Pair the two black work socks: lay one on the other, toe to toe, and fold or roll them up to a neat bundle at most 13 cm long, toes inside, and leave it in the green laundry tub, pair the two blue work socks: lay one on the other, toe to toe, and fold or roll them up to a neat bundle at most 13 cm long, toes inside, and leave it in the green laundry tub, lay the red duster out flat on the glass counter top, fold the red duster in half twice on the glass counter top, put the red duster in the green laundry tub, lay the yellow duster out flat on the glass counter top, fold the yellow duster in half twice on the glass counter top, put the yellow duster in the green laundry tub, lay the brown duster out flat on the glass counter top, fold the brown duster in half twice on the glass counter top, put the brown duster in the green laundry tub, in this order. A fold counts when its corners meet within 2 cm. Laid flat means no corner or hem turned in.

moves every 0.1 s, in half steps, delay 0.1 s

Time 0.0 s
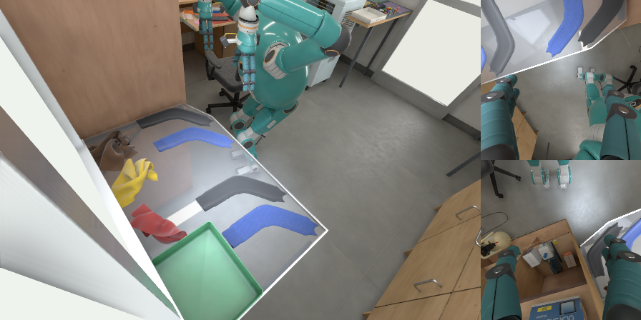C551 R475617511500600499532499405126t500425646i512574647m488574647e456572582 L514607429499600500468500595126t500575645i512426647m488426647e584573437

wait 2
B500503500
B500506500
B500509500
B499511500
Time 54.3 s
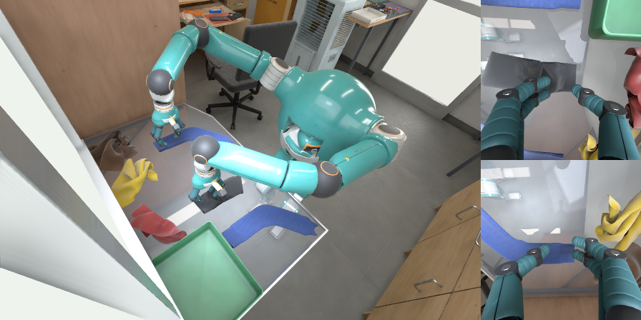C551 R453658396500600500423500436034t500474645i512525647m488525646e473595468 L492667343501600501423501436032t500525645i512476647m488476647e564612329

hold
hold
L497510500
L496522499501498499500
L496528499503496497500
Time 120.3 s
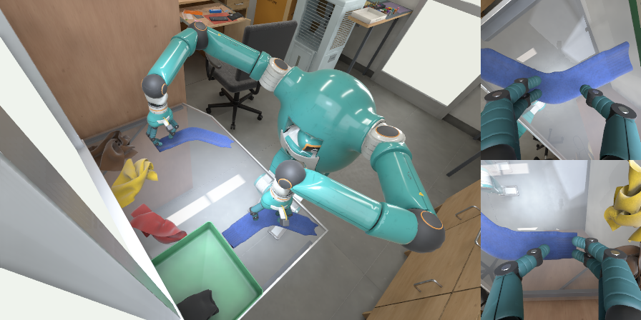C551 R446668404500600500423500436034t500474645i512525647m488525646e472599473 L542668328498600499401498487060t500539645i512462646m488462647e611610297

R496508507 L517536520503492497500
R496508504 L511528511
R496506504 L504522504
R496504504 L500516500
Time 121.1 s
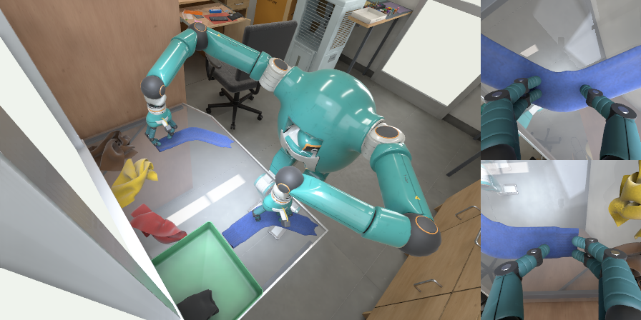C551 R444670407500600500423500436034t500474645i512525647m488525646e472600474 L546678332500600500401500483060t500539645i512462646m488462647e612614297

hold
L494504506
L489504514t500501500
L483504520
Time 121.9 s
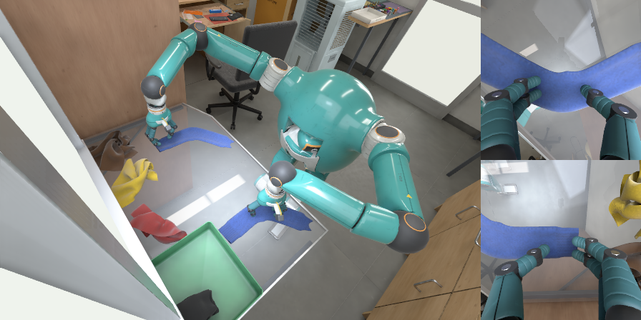C551 R444671407500600500423500436034t500474645i512525647m488525646e472600474 L541678337500600500401500483060t500539645i512462646m488462646e605614298

L470504533
L469504534i500501501
L469504534
L469504534
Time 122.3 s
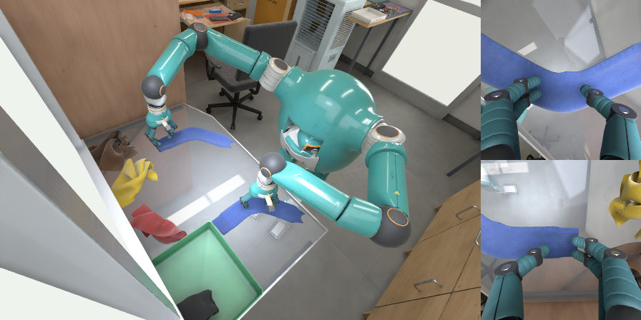C551 R444671407500600500423500436034t500474645i512525647m488525646e472600474 L535678343500600500401500483060t500539645i512462646m488462646e597615302

L468504535
L469504534
L470504533
L472504531e466496523
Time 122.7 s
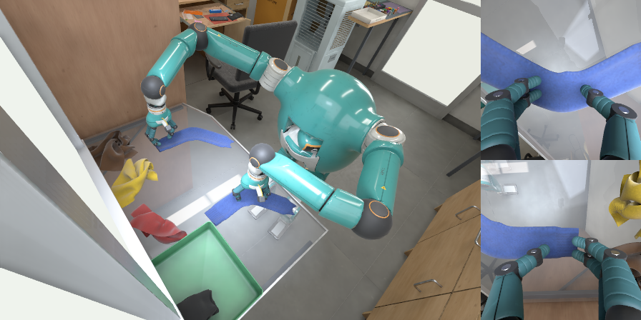C551 R444671407500600500423500436034t500474645i512525647m488525646e472600474 L528678351500600500401500483060t500539645i512462647m488462647e588616306

L473504530
L475504526
L476504524
L482504521
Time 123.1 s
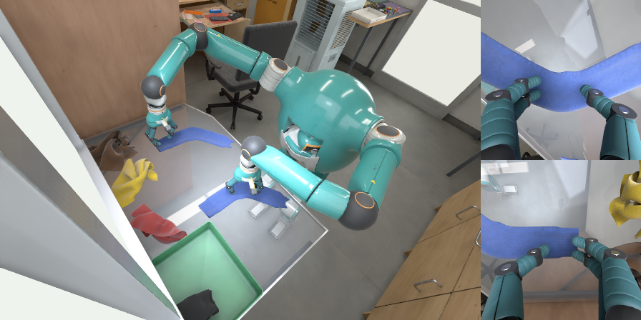C551 R444671407500600500423500436034t500474645i512525647m488525646e472601474 L522678358500600500401500483060t500539645i512462647m488462647e580615312

L486504517
L492504509t500500501
Li500500499
Lm500501501
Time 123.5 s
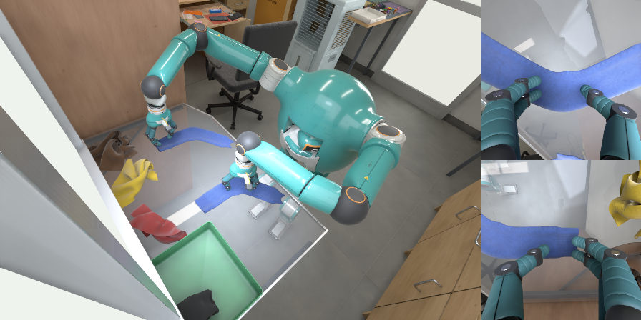C551 R444671407500600500423500436034t500474645i512525647m488525646e472601474 L520678360500600500401500483060t500539646i512462647m488462647e578615314

hold
L500502500t500496500i500504500m500504500
Rt500504499i500497499m500498499 L500492500t500488500i500512501m500512500
Rt500502500i500498500m500498500 L499480501t500488500m500512500
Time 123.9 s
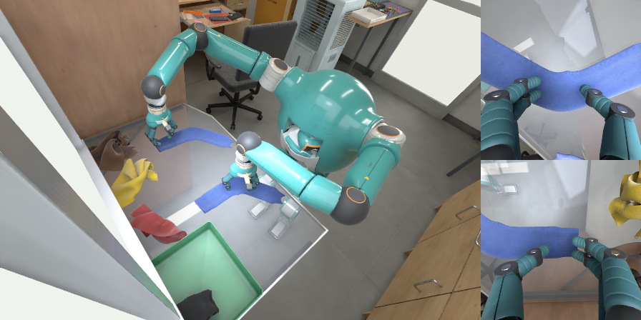C551 R444671407500600500423500436034t500474645i512525647m488525646e472601474 L520678360500600500401500483059t500538646i512463646m488463647e578615314

R500502500t500504499i500497499m500497499 L497472506t500496499i500507500m500507499
R499504501t500500501i500500501m500499501 L496472513t500489497i500508498m500508498
Rt500503500i500498500m500498500 L496472527500508500500t500480493i500514496m500514496
R499504501t500499501i500500501m500501501 L492472540500514500500t500498500i500501500m500501500
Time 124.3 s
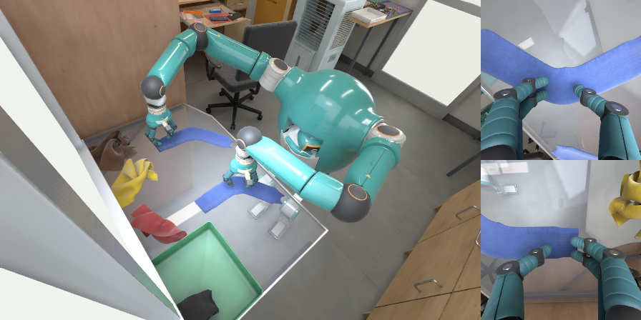C551 R444671407500600500423500436029t500477645i512523646m488523646e472601474 L519672362500600500401500483030t500523644i512476646m488476646e577612315

R499504501 L489472551500516500500t500495499i500506499m500505499
R499504501t500498500i500501500m500501500 L487474558500518500500t500508503i500496502m500496502
R499504501 L487474561500518500500
R499506501 L487476561500518500500t500506502
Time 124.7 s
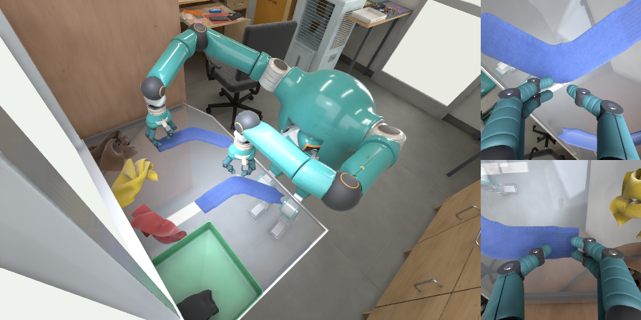C551 R443672407500600500423500436029t500477646i512523647m488523647e472601474 L517667372500600500400500495021t500518644i512481645m488480645e572610321

L486478559500516500500
R499504501 L486484559500516500500
R499506501 L486492557500514500500
R497506500 L483502557500514500500
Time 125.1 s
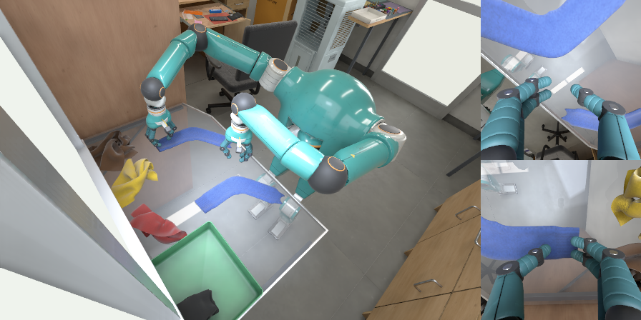C551 R443673407500600500423500436030t500476645i512523647m488523646e472601474 L514662385500600500400500507029t500524645i512477646m488478646e565607330

R497504500 L482510555500512500500
R500504500 L482516555500512500500
R500504500 L482516555501510501500
R499504501 L483516557501510501500
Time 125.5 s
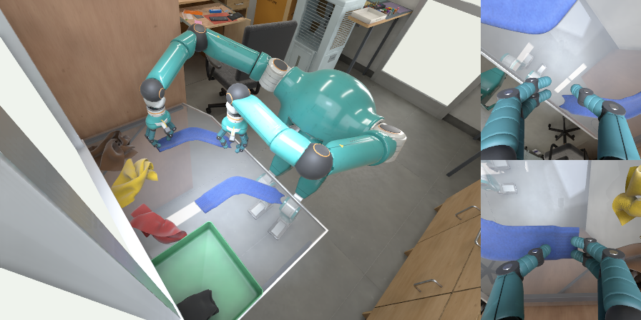C551 R443674407500600500423500436030t500476645i512523647m488523646e472602474 L510664397501600500401501517030t500524645i512477646m488478646e559608341

R499504501 L483516557500510500500
L482516555500512500500
R500502500 L482516555501512501500
R500502500 L483516551501510501500
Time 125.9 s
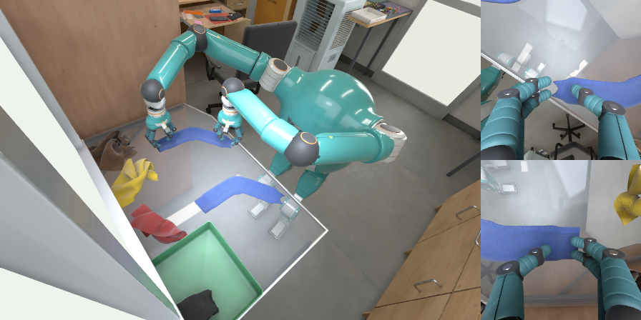C551 R443674408500600500423500436030t500476645i512523647m488523646e472602474 L506667409501600500403501525030t500524645i512477646m488478646e554610352

L492510531
L497502511
hold
hold
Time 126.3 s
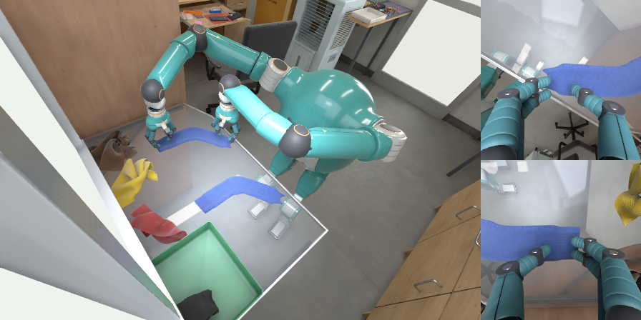C551 R443675408500600500423500436030t500476645i512523647m488523646e472602474 L504669417500600500404500529030t500524645i512477646m488478646e552611359

R499502501 L499514501500502500500
R499506501 L496526504
R499508501 L496530504500500500500
R500506500 L497526503
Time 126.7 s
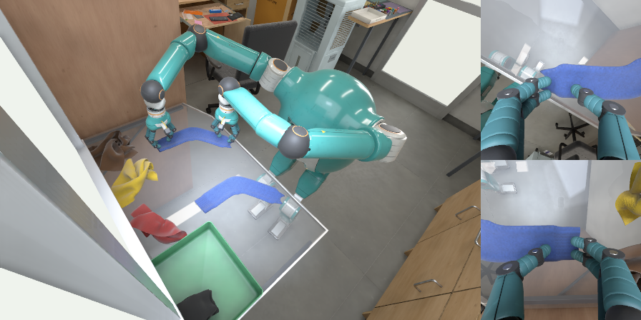C551 R442676408500600500423500436030t500476645i512523647m488523646e472602474 L503673417500600500404500529030t500524645i512477646m488478646e551613360

R500506500 L500522503
R500506500 L500518500
R500506500 L500514500
R500506500 L500510500
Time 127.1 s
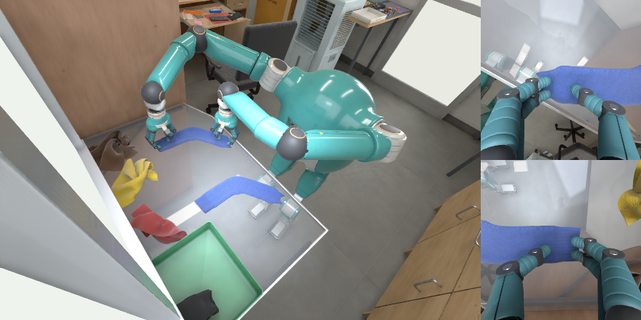C551 R442677408500600500423500436030t500476645i512523647m488523646e472603474 L503677417500600500404500529030t500524645i512477646m488478646e551616360

hold
hold
R503504503t500504500i500496500m500497500 L497504500t500496500i500504500m500504500
R504502504m500496500 L496504501t500495500i500505500
R503502506t500504500i500496500m500496500e501494501 L496502501m500505500
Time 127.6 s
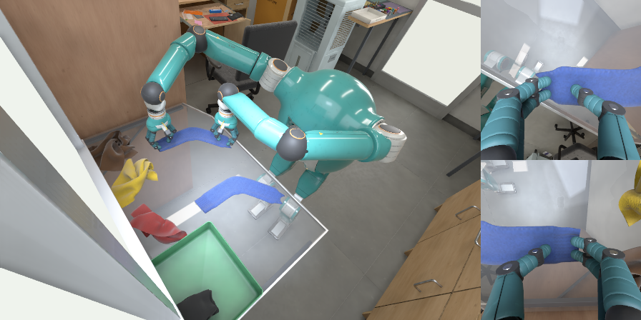C551 R443677408499600500423499436028t500477645i512522646m488523646e472603474 L503678418500600500404500529028t500523645i512478646m488478646e551616360

R503502506t500504500i500496500m500496500 L496502501t500496500i500504500m500504500
R504502504t500504500i500496500m500496500 L494504500t500496500i500504500m500504500
R504502504t500504500i500496500m500496500 L493504501t500496500i500504500m500505500
R504502504t500504500i500496500m500496500 L494502503t500496500i500504500
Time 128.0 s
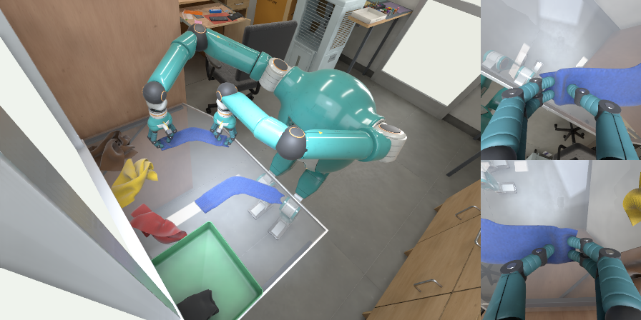C551 R444677409499600500423499436017t500483645i512516646m488517646e472602476 L502678418500600500404500529015t500516645i512484646m488484646e551616361

R504502504t500504500i500496500m500496500 L494502503t500496500i500504500m500504500
R504502504t500504501i500496501m500496501 L493502501t500496500i500504500m500504500
R503502503t500504501i500496501m500496501 Li500504500m500504500
R503502503t500504500i500496500m500496500 L496502501t500497500i500504500m500504500
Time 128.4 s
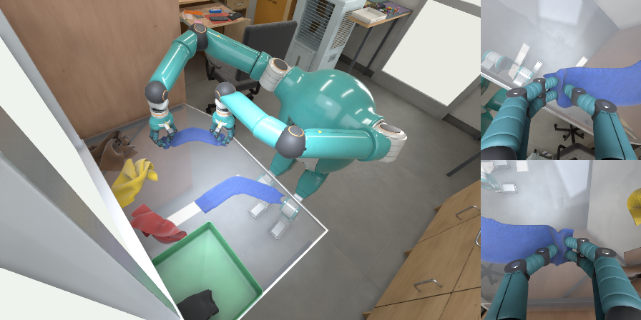C551 R445677410499600500423499436007t500488645i512512647m488512647e473602477 L501678418500600500404500529005t500511645i512489646m488489646e551616363

R503504503t500505500i500495500m500495500 L496502501t500497500i500504500m500504500
R503504503t500505500i500495500m500495500 L496502501t500497500i500504500m500504500
Rt500505500i500495500m500495500 Lt500497500i500504500m500504500
Rt500506500i500495500m500495500 Lt500497500i500504500m500505500
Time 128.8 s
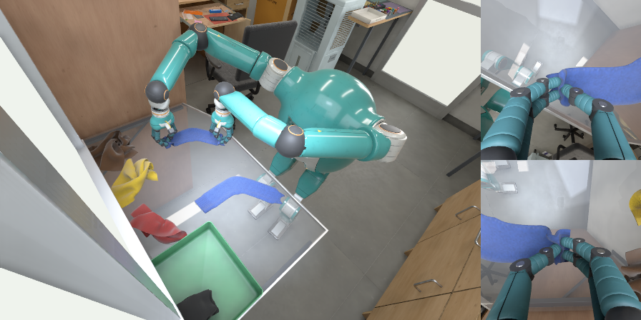C551 R445677410499600500423499436000t500492646i512507647m488508647e473602477 L500678418500600500404500529000t500509645i512493646m488493646e551616363

Rt500501499i500494499m500494499 Lt500496500i500504500m500505500
Rt500503499i500497499m500497499 Lt500498500i500505500m500506500
Rt500513494i500491496m500491496 Lt500499499i500501499m500502499
Rt500521489i500485492m500485492 Lt500490495i500508496m500509496
Rt500526484i500480489m500480489 Lt500481490i500515493m500515492
Rt500526485m500481490 Lt500475486i500519490m500520489
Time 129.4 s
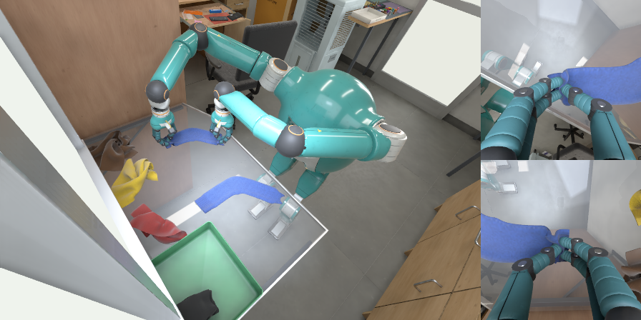C551 R445677410499600500423499436000t500493646i512505647m488505647e473602477 L500678419500600500404500529000t500508645i512496647m488496647e551616363

hold
Ri500481490 Lm500519490
Lt500477487
R500498500501498499500 L500498500500498500500
R501486499501494499500 L500486497500494500500
R503472494500494500500 L503472494500494500500
R506460491 L506460491
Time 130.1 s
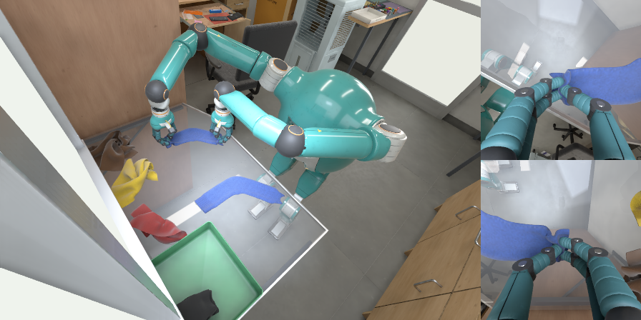C551 R445675410500600500425500434000t500494646i512505647m488505647e473601477 L500676418500600500404500527000t500507645i512497646m488496647e551614362

R513452487 L513450487
R518444482 L521444482
R525440474 L527442476
R534440469 L534442469
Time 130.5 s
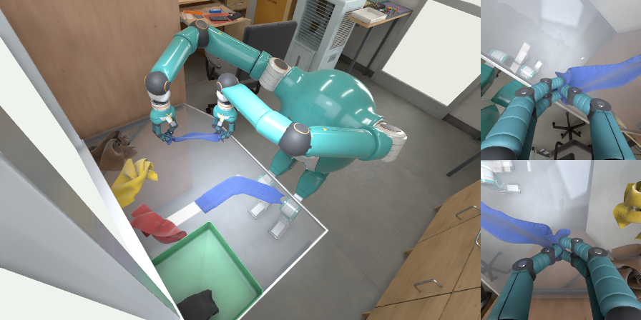C551 R448666408500600500425500434000t500494646i512505647m488505647e473599477 L503666416500600500404500526000t500507645i512497646m488496647e552609359

R544444462e504474476 L544444462
R554452455e504472470 L554452455
R561460450 L562460452
R566470447 L569470450
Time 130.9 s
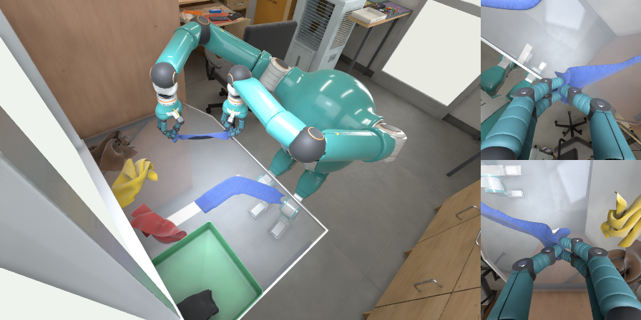C551 R459653398500600500425500434000t500494646i512505647m488505647e474593470 L514653407499600500404499526000t500507645i512497646m488496647e558602344

R571482446 L571482449
R569488445 L569488447
R569494445e504484448 L569494447
R568500443e507482445 L568500446
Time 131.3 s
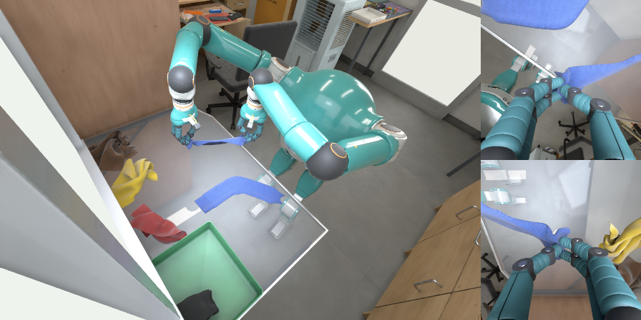C551 R474649387500600500425500434000t500494646i512505647m488505647e475590459 L529649396499600501404499526000t500507645i512497646m488496647e567600329

R563504445e508486443 L566504447499500499500
R558508450 L561506450
R548508457 L548508457
R535508467 L532508470
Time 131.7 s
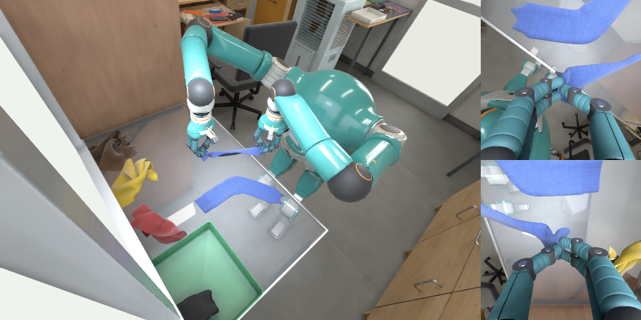C551 R486649376500600501425500434000t500494646i512505647m488505647e476588450 L541650386499600500404499526000t500507645i512497646m488496647e575601319

R521508482 L520506483
L508504494
hold
L500500500
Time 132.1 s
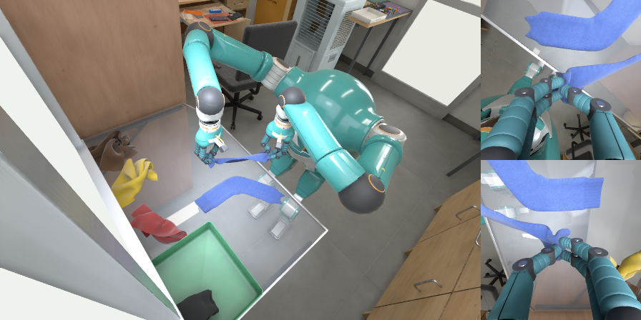C551 R491651372500600500425500434000t500494646i512505647m488505647e477588444 L546651381500600500403499526000t500507645i512497646m488496647e580602315

R500500500
hold
hold
R497510500 L490510496500502500500
R496520499 L482520490500504500500
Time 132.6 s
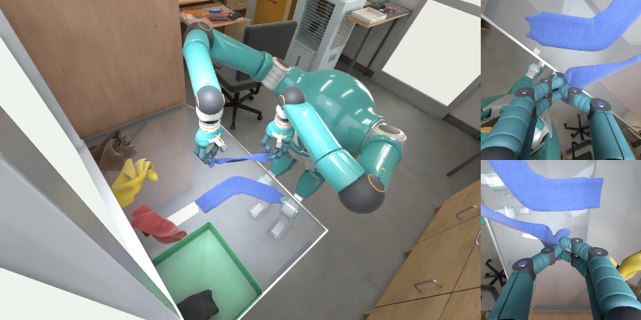C551 R491651372500600500425500434000t500494646i512505647m488505647e477588444 L546651381500600500403500526000t500507645i512497646m488496647e580602315

R497526494 L487524487500504500500
R500524489 L497524486
R503520480 L506522480
R506518475 L506518475
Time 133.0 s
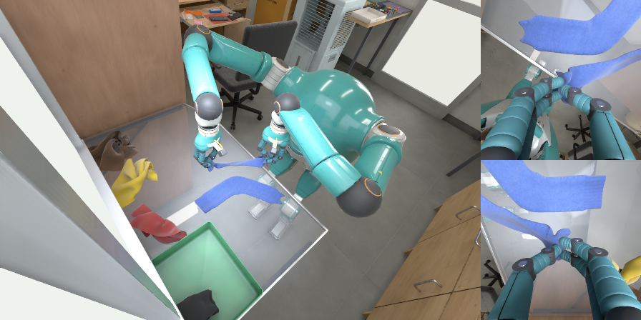C551 R490655371500600500425500434000t500494646i512505647m488505647e476590443 L544656379500600500404500528000t500507645i512497646m488496647e580606314

R507516467 L506516469
R508516463 L507514465e530504479
R507516462 L507516462
R507518462499500501500 L507518462
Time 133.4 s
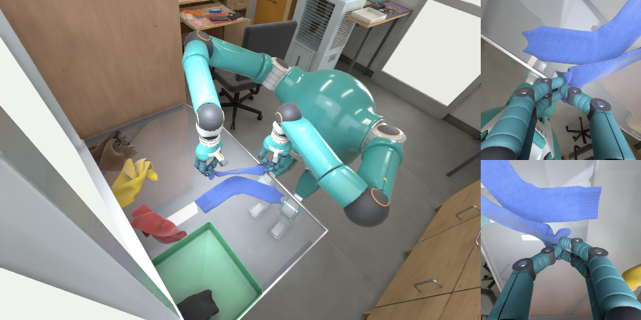C551 R492659364500600501425501434000t500494646i512505647m488505647e477592436 L545660372500600500404500528000t500507645i512497646m488496647e585608309

R506524463 L508524463
R506524463 L507524465
R507528467 L506528466
R507530470e510514470 L506528469
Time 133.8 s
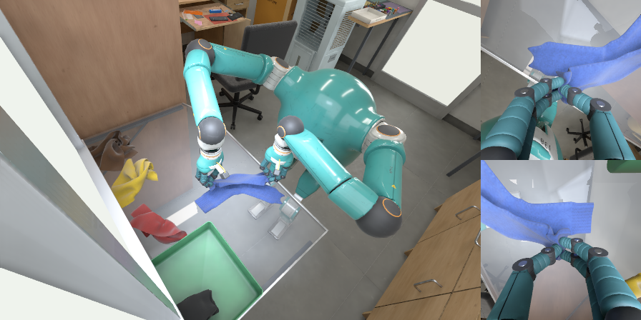C551 R493664356500600500425500434000t500494646i512505647m488505647e479595428 L547664364500600500404500528000t500507645i512497646m488496647e592611305

R504530473e510514470 L506530475
R504528476e508514475 L504530479
R504526482e506514480 L501526482
R503528486e504514484 L504526484
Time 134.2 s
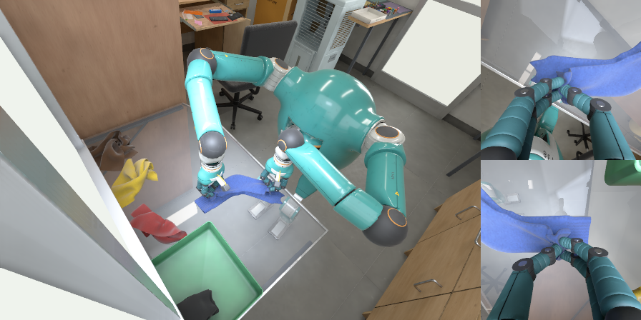C551 R494670350500600500425500434000t500494646i512505647m488505647e481598421 L548671358500600500404500528000t500507645i512497646m488496647e597616302

R501522490 L503520489
R501516493 L501518493
R501514496 L500514497
R500510497 L499510499
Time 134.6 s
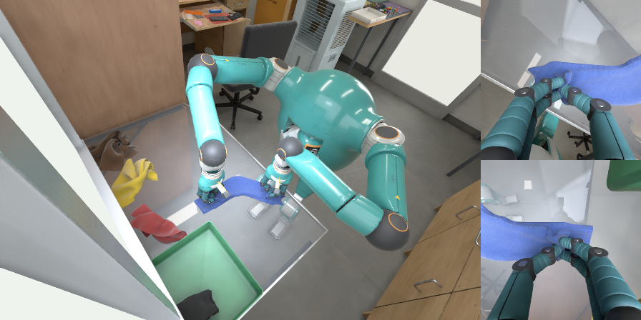C551 R495675347500600500425500434000t500494646i512505647m488505647e482600419 L549675356500600500404500528000t500507645i512497646m488496647e599618300

R500506500 L500506500
hold
hold
hold
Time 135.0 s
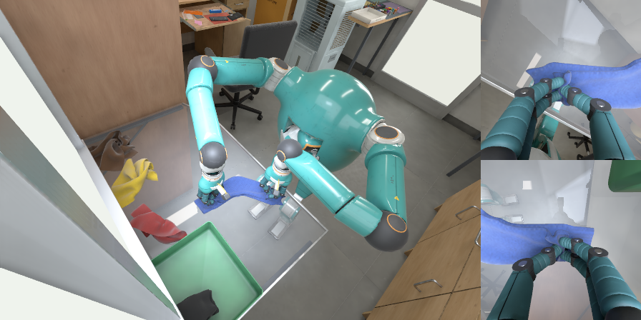C551 R495676347500600500425500434000t500494646i512505647m488505647e482601418 L548677356500600500404500528000t500507645i512497646m488496647e599619300

R501504499 L499504499
R501508499 L500506497
L500506497
hold
hold
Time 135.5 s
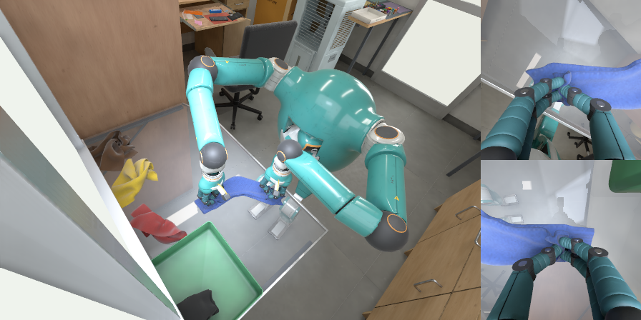C551 R495676347500600500425500434000t500494646i512505647m488505647e482601418 L548677355500600500404500528000t500507645i512497646m488496647e599620300

hold
R499506499t500524486m500482491 L501504499t500478487i500517491m500518490
R496506496t500513492i500491495m500492495 L503504497t500488493i500507495m500508495
R494506494t500493498i500508499m500509499 L507504496t500507499i500490499m500490499
R494506494t500481500i500518500m500518500 L507504496t500518500i500482500m500480500
R494504494t500479501i500521501m500521501 L507502496t500521501i500478501m500479500
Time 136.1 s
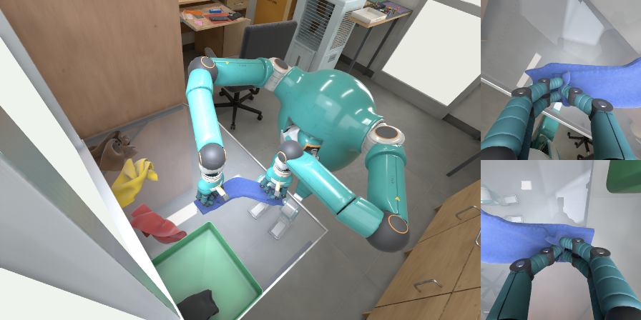C551 R494677346500600500425500434000t500491644i512507645m488508645e482602418 L549678355500600500404500528000t500509644i512493645m488493645e600620300

R493502496t500481501i500520501m500520501 L507502499t500519502i500480502m500480501
R494504497t500486500i500514500 L507502499t500514501i500490501m500485501
R496504496t500490500i500510500m500508500 L506502497t500510501i500498500m500489501
R496502496t500496500i500504500m500503500 L506502497t500505501m500495501
